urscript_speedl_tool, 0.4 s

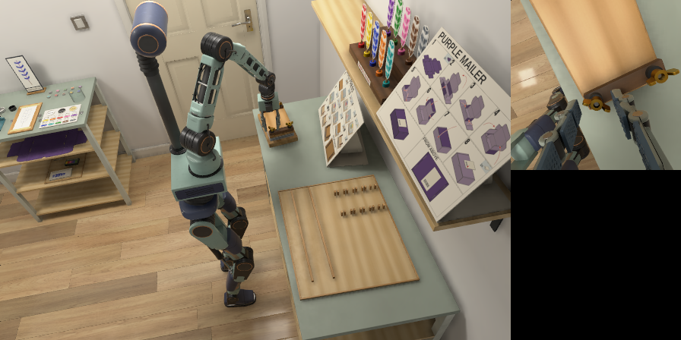R -78 1286 1461, 0 100 0, 100 0 4, 47. Base. Camera 1399, -9 73 67, 99 12 0

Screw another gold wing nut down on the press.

speedl(in_tool([0.002, 0.000, -0.001, -0.01, 0.00, -2.25]), a=5)
rq_move(169)
set_base([0.000, 0.000, 0.000])
